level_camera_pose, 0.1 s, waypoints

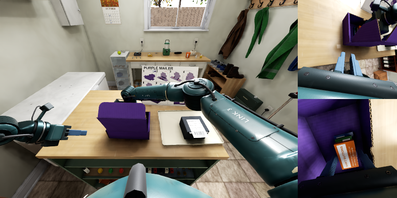R -97 488 394, 0 100 1, 4 -1 100, 59. L -289 381 242, 44 77 46, 90 -36 -27, 15. Base. Camera 538, 0 63 78, 100 0 0
R476622348500600501504499600059 L428595311544577546590464473015 B500500500

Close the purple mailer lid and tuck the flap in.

R476622349500600501504499600059 L428595311545577546589464473000
